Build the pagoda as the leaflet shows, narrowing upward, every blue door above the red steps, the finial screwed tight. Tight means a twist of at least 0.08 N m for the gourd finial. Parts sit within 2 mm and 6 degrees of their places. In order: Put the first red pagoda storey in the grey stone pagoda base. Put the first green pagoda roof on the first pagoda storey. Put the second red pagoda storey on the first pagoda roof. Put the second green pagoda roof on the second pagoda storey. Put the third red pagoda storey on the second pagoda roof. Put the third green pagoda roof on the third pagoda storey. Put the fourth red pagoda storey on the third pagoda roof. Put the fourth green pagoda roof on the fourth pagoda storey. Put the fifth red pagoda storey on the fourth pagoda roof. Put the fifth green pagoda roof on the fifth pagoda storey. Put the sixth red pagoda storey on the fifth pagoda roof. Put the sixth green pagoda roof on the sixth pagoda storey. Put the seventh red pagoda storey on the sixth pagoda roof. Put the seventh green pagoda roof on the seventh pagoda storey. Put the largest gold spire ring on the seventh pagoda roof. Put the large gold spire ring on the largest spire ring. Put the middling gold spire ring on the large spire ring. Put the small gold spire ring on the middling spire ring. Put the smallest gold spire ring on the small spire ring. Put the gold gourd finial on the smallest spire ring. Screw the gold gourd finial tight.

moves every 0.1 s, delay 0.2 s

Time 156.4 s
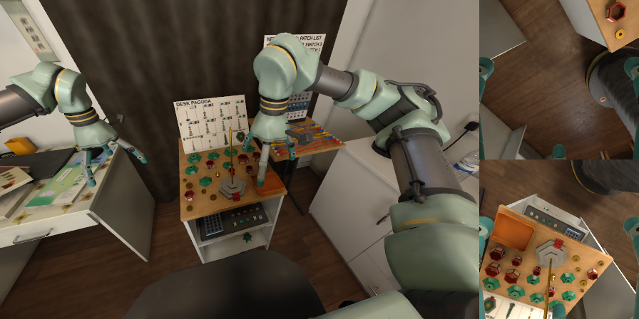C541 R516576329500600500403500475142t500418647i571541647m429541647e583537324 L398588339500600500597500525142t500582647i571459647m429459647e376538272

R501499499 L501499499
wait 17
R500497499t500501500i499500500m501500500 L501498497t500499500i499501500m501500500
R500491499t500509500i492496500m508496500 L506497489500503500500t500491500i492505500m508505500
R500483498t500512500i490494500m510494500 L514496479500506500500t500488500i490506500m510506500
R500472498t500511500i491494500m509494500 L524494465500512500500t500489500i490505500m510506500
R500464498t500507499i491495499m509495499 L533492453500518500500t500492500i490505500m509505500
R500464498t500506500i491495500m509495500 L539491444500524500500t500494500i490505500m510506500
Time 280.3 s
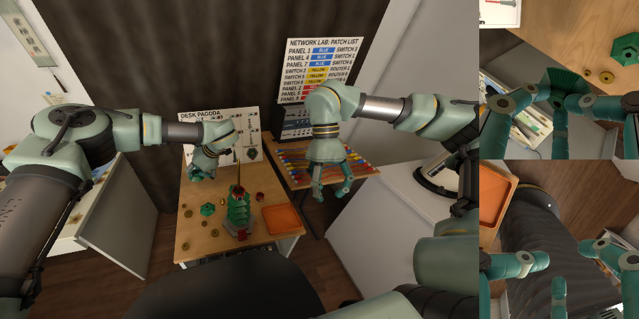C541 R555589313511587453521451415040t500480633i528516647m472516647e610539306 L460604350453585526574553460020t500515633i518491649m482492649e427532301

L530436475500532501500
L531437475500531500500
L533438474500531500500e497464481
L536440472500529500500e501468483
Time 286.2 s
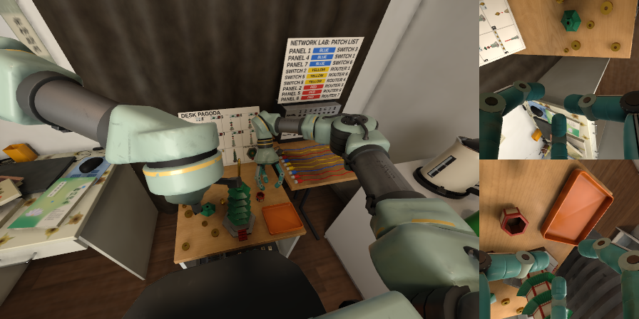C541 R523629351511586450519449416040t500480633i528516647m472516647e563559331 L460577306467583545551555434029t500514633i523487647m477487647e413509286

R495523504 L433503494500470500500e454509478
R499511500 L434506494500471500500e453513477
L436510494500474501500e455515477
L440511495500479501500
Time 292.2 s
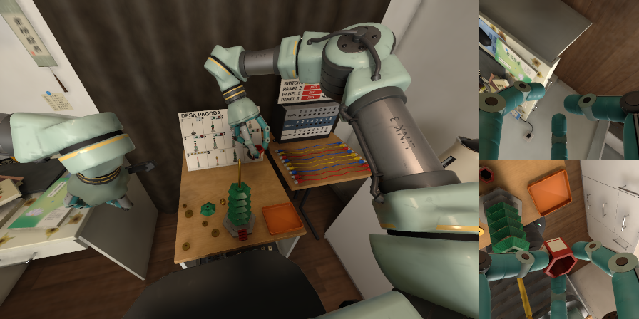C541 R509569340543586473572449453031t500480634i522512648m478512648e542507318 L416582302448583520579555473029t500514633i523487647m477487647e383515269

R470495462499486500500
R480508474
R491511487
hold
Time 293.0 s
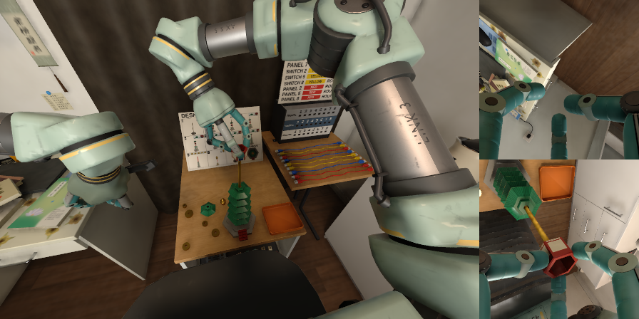C541 R496562326549586483581448472031t500480634i522512648m478512648e535503314 L417582302448583520579555472029t500514633i523487647m477487647e383515269

hold
hold
R502500500
hold
hold
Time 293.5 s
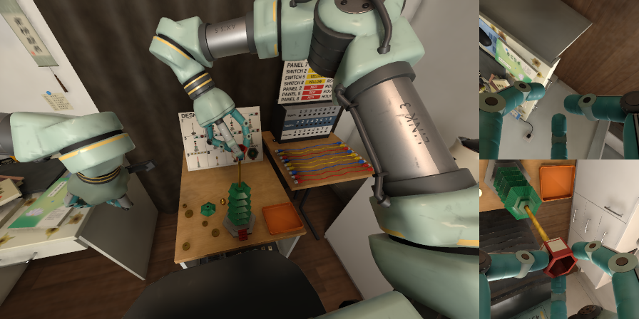C541 R497562326549586483581448472031t500480634i522512648m478512648e535503314 L417582302448583520579555473029t500514633i523487647m477487647e383515269

R502507498
R502517498501501501500e504518513
R502533498
R502545499
R502556499500501501500
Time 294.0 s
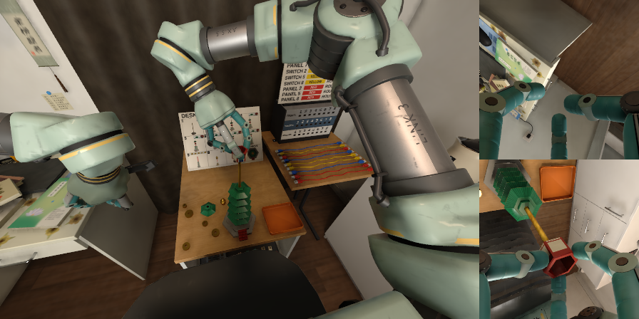C541 R497566326548586483581449471031t500480634i522512648m478512648e536508318 L417582302448583520579555473029t500514633i523487647m477487647e383515269

R501559499
R501551498
R501538499
R501523499
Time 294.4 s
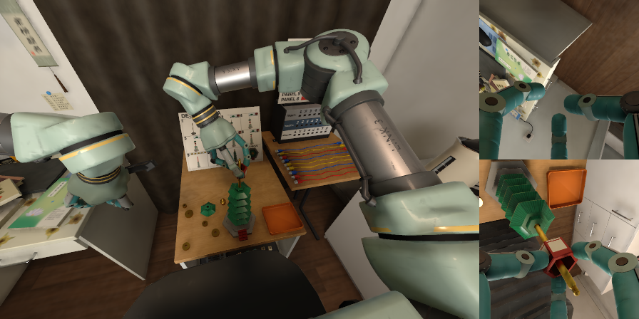C541 R497584326548586483581449470031t500480634i522512648m478512648e537522325 L417582302448583520579555473029t500514633i523487647m477487647e383515269

R501514499
R501508499
R501507499
R501506499
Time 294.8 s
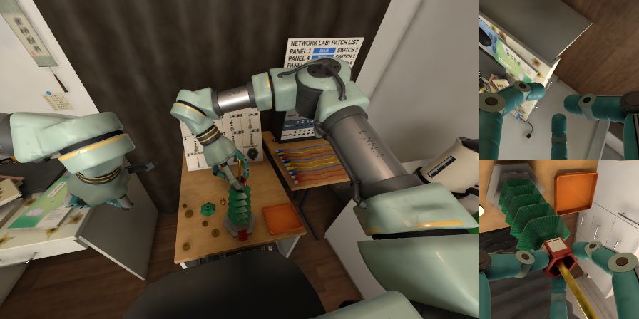C541 R497593326547586483581450470031t500480634i522512648m478512648e537527326 L417582302448583520579555473029t500514633i523487647m477487647e383515269

R501506499
hold
hold
hold
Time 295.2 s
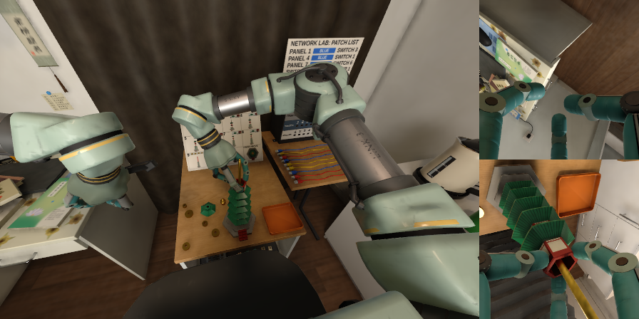C541 R497595326547586483581450470031t500480634i522512648m478512648e537529327 L417582302448583520579555473029t500514633i523487647m477487647e383515269

Rt500501500i504503500m496503500
Rt500501500i505503500m495503500
Rt500499500
Rt500499500i503501500m497501500
Ri500499500m500499500
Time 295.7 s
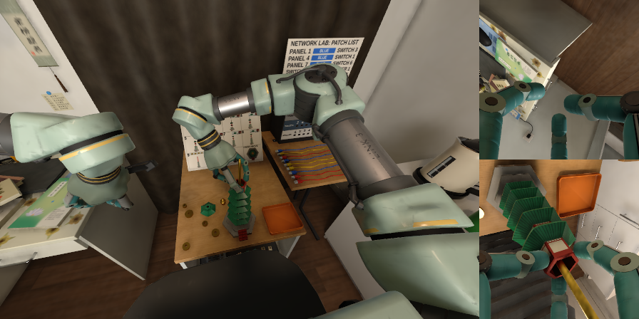C541 R497596326547586483581450470036t500480634i525514648m475514648e537529327 L417582302448583520579555473029t500514633i523487647m477487647e383516269

Ri499499500m501499500
hold
hold
Ri499500500m501500500
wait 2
R499489500
R494480502
R479473507
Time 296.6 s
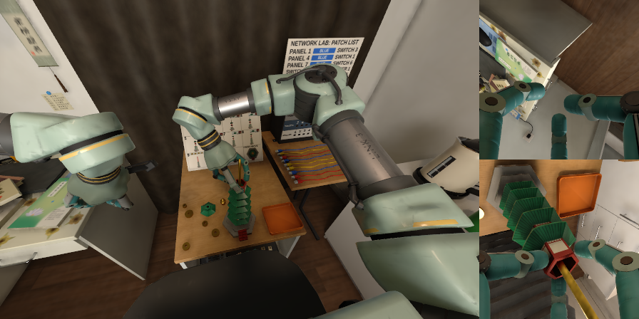C541 R497596326547586483581450470036t500479634i525514648m475514648e537529327 L417582302448583520579555473029t500514633i523487647m477487647e383515269

R467474511i501501499m499501499
R469482510
R482490505
hold
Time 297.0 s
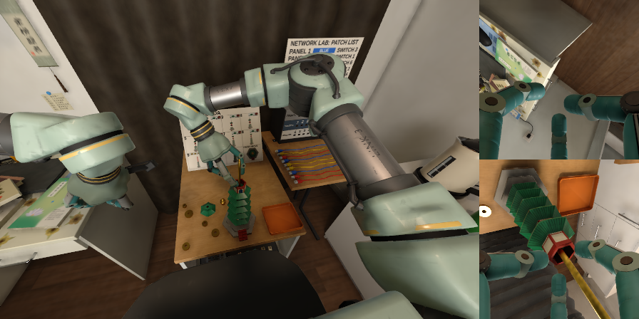C541 R491589328547587483581450470036t500479634i525514648m475514648e531524324 L416582302448583520579555473029t500514633i523487647m477487647e383515269

hold
hold
hold
R487507505500509500500t500489504i509505495m491505495
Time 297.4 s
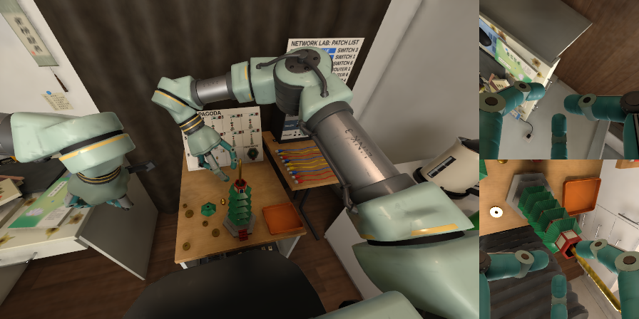C541 R487587329547586483581450470037t500479634i526514647m474515647e526522322 L417582302448583520579555473029t500514633i523487647m477487647e383515269

R474516511500519499500t500491501i502502485m498501485
R470524514499532498500t500495498i501501487
R476526513499539498500i495497492m505497492
R485525510499544499500t500501498i492495498m508496498e493543509
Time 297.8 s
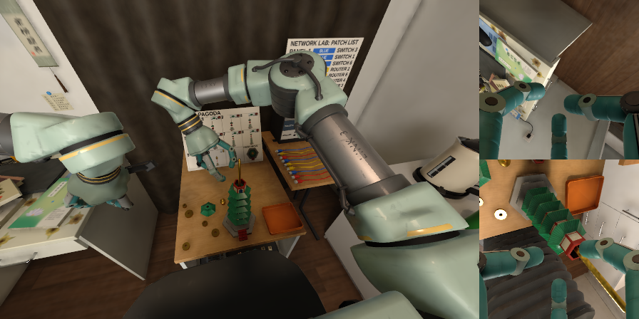C541 R481590332545586477577449460046t500471636i528516637m472516637e519528322 L416582302448583520579555473029t500514633i523487647m477487647e383516269

R490524508499546499500t500502499i491495499m511494500e505544511
R493523506499547499500t500504499i489494499m511494499 L503498498500500501500
R493523506499547499500t500505500i495497500m505497500
R493523505498546500500t500506500i496497500m505497500
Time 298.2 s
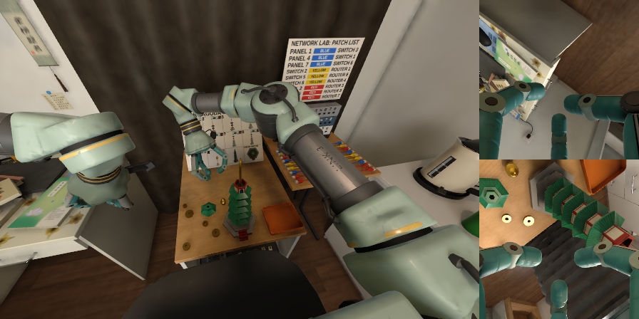C541 R475598335529585456547447429032t500473633i520511633m481511633e519542326 L417582302448583520579555473029t500514633i523487647m477487647e384515269

R493524505498546500500t500508500i498499500m501499500
R494526505498546500500t500502499i496498498m504498498
R494530505498545500500t500502500i497499500m502499500
R493540506499537501500t500504500
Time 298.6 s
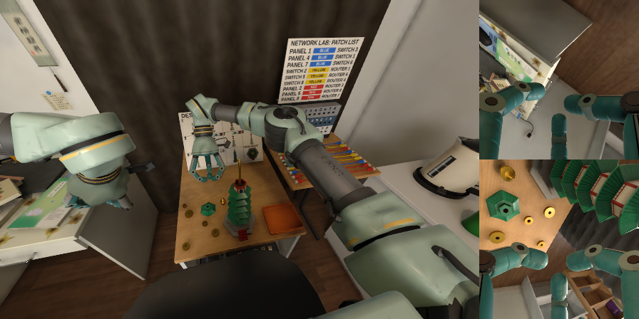C541 R471607337503584445503445417018t500481633i514508633m486508633e530555330 L417582302448583520578556473029t500514633i523487647m477487647e383515269

R491550507499528501500
R490558507t500502499i497498499m503498499
R491559505500507500500t500504497i493496495m507496495
R495551502500502500500t500501500i501500500m499500500
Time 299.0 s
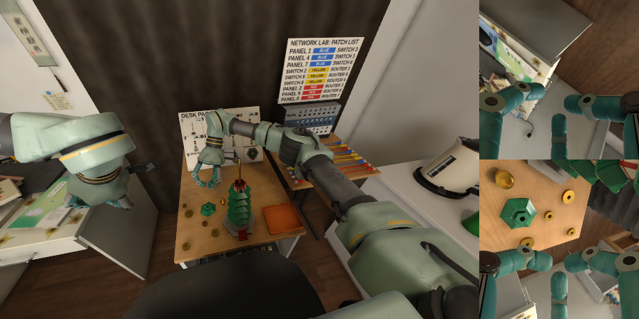C541 R467621339480583447470444423013t500485633i512507633m488507633e537571330 L416582302448583520578556473029t500514633i523487647m477487647e383515269

R499539500
R501522499
hold
R501501499
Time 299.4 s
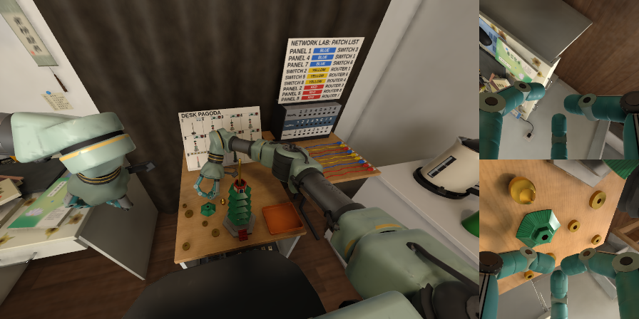C541 R465637341478582447467443425009t500486632i510506631m490506632e533578328 L417582302448583520578556473029t500514633i523487647m477487647e384515269

hold
hold
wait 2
R501498498
R501497498
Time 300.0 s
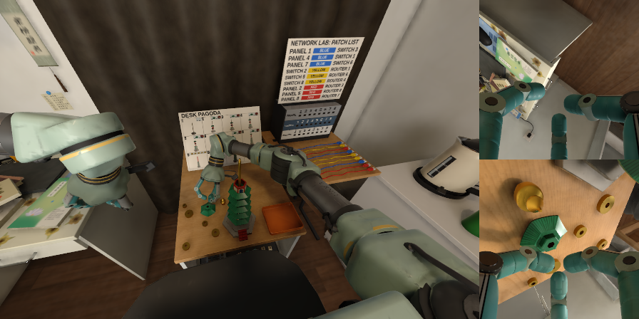C541 R465640341478582448467443425012t500486632i512507632m488507632e532579327 L417582302448583520578556473029t500514633i523487647m477487647e383515269

hold
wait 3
Ri496498501m503498501
hold
Ri497499501m503499501
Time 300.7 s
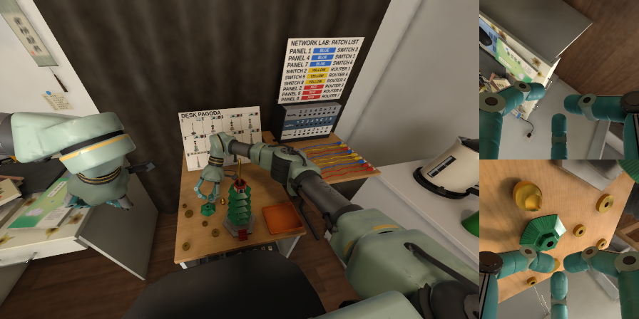C541 R465639341478582448467443425012t500486632i512507632m488507633e533579327 L417582302448583520578556473029t500514633i523487647m477487647e383515269

Ri500500502m500500502
Rm499501502
Ri502501502m499501502
Ri502501502m499501502
Ri502501502m499501502
Ri501501502m499501502
Ri501501502m499501502
Ri501501502m498501502
Ri502500502m498501502
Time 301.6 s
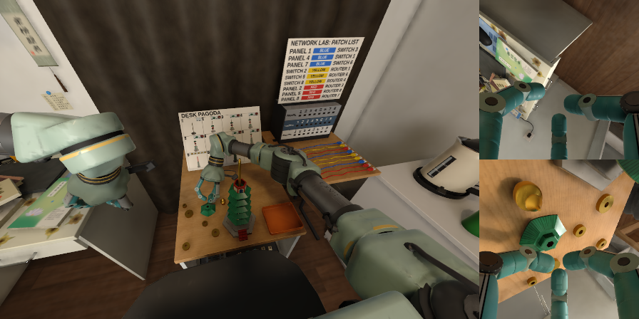C541 R465639341478582448467443425013t500486632i512508639m487508639e533579327 L417582302448583520578556473029t500514633i523487647m477487647e383515269

Ri502500502m498501502
R501499498i503501503m497501503
R501504497502500500500i502502503m497501503
R500509497504500499500i502502503m497501503
R500517496504500499500i503502503m497502503
R499520496503500499500i503502503m497502503
R500520495i503502503m498502503
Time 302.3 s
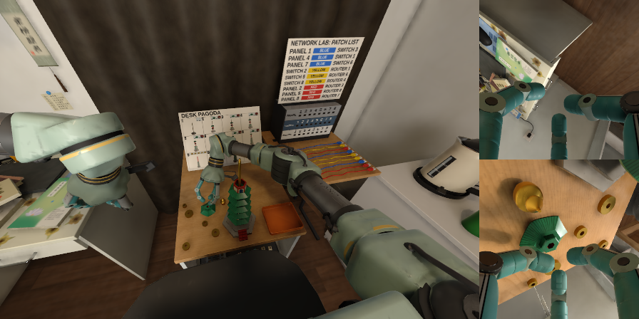C541 R465641340478583449467445424019t500486632i516509643m484509643e533580327 L417582302448583520578556473029t500514633i523487647m477487647e383515269

R500515496i502501502
R500508497
hold
hold
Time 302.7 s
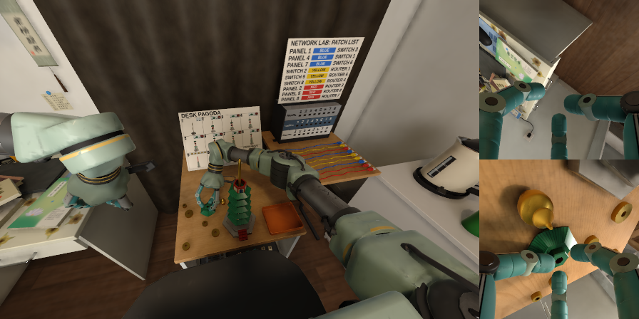C541 R465648339479585451466447422024t500486633i520512647m480512647e532584326 L417582302448583520578556473029t500514633i523487647m477487647e383515269

hold
Ri494496500m506496500
Ri494497501m506496501
Ri494497500m506496500
R502499499i494496500m507496499
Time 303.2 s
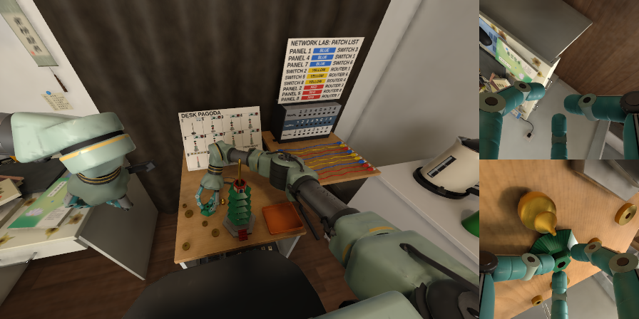C541 R464649339479585451466447422022t500486632i519511647m482511647e532584326 L417582302448583520578556473029t500514633i523487647m477487647e383515269

Ri493496499m508496498
Ri493496499m509496498
Ri491496498
L501499500
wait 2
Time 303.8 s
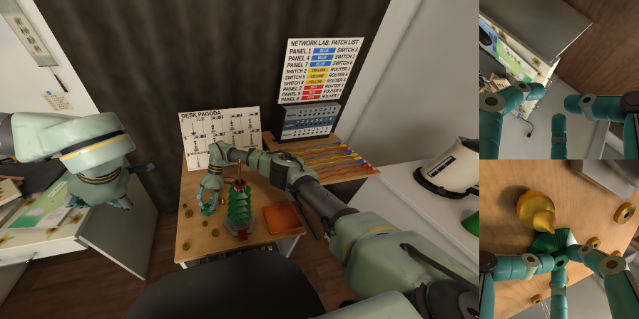C541 R464648340479585451466447422017t500486632i515508650m485508650e532584326 L417582302448583520578556473029t500514633i523487647m477487647e383515269

R501500499
R501499499
R501497499
R501496499
R502493499
R502488498
R502474498
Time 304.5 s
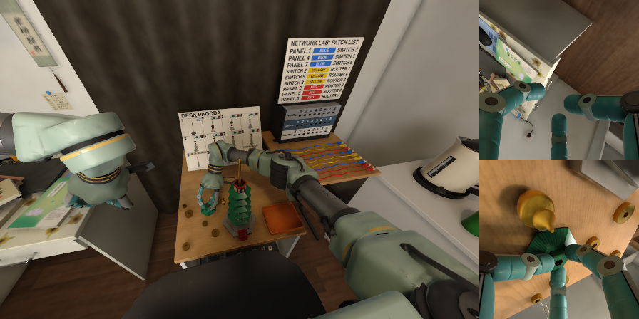C541 R464648339479585451466447422016t500486633i515507650m485507649e532583326 L417582302448583520578556472029t500514633i523487647m477487647e383515269

R503459497
R507441497500499500500
R510429495500498500500e516465510
R513422494500494500500
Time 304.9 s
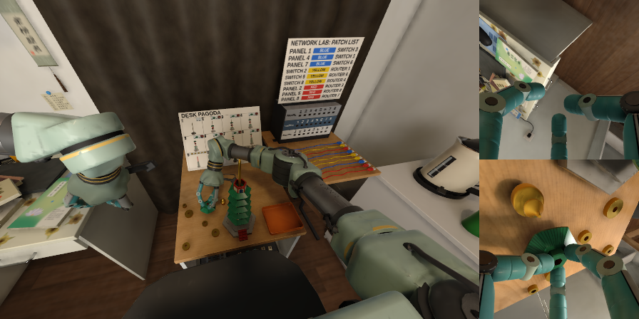C541 R465641339479585452466447422016t500486633i515507650m485507649e534580327 L417582302448583520578556472029t500514633i523487647m477487647e383515269

R514421493500490500500
R515421493500485500500
R514422492499483501500
R515422492499481501500
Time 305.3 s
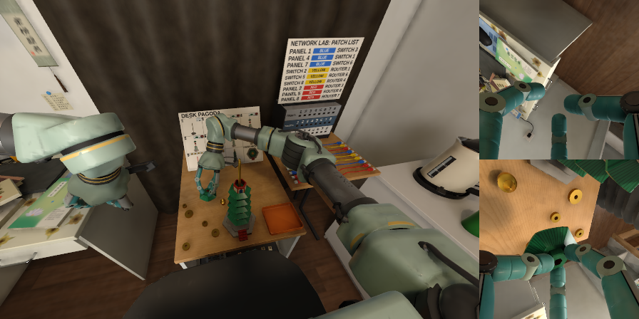C541 R468617338481585451470448420015t500486633i515507650m485507649e540567331 L416582302448583520578556473029t500514633i523487647m477487647e383515269

R516423492499481500500
R518423491499480500500
R520424490499480500500
R526426487499481500500
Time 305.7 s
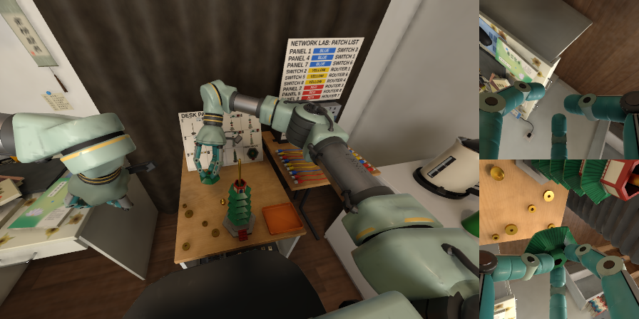C541 R474588336493585448490447416015t500485633i515507650m485507649e539541330 L417582302448583520578556472029t500514633i523487647m477487647e383515269

R532432485500482500500
R542450480500485500500
R549471478500487500500
R544495480499492500500
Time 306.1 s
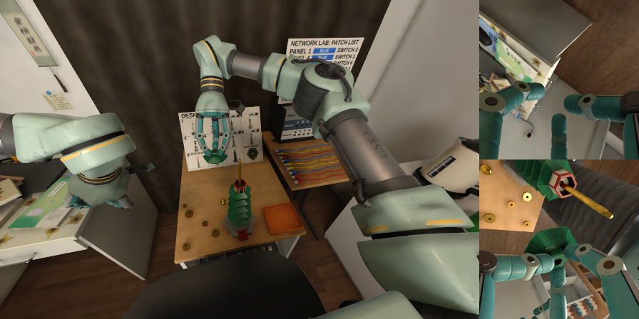C541 R482566332503585447507447416015t500485633i515507650m485507649e539526326 L417582302448583520578556473029t500514633i523487647m477487647e383515269

R532508487
R516511493
hold
hold
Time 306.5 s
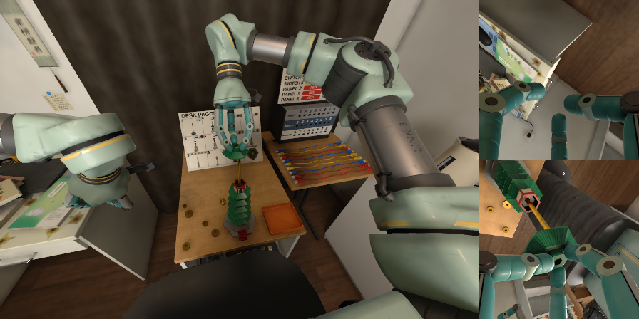C541 R496560327509585448517447417015t500485633i515507650m485507649e552520325 L416582302448583520578556473029t500514633i523487647m477487647e383515269

hold
R501499498
hold
hold
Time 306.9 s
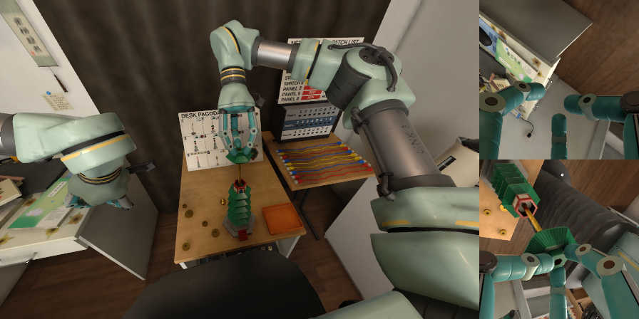C541 R497562326509584447517446417015t500485633i515507650m485507649e555522325 L417582302448583520578556472029t500514633i523487647m477487647e383515269

R501500499
R501500499
hold
R501500498
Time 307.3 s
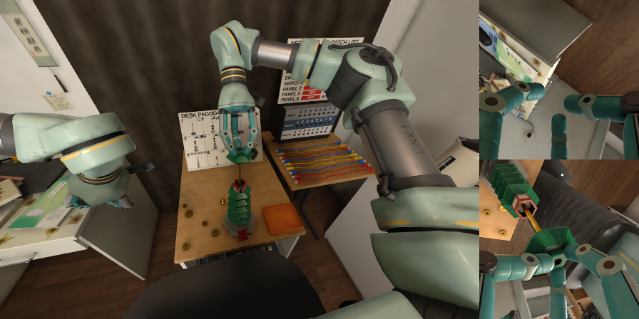C541 R497562326509584447517446417015t500485633i515507650m485507649e554522325 L416582302448583520578556473029t500514633i523487647m477487647e383515269

hold
hold
hold
R500500497503499500500
R500501496505498500500e499503501
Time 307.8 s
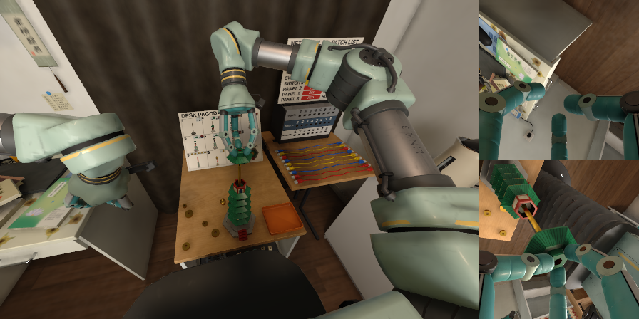C541 R498563326509584447517446417015t500485633i515507650m485507649e555522326 L416582302448583520578556473029t500514633i523487647m477487647e383515269

R500504496505498499500
R500508497
R500512498
R500517498
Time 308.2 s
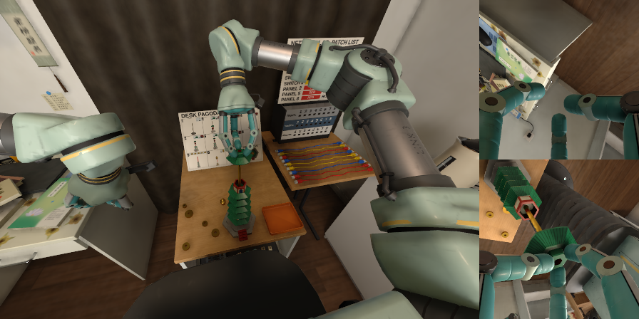C541 R497564325511587451518450415015t500485633i515507650m485507649e555523326 L416582302448583520578556472029t500514633i523487647m477487647e383515269

R501526499
R501536499
R501546499
R501550499
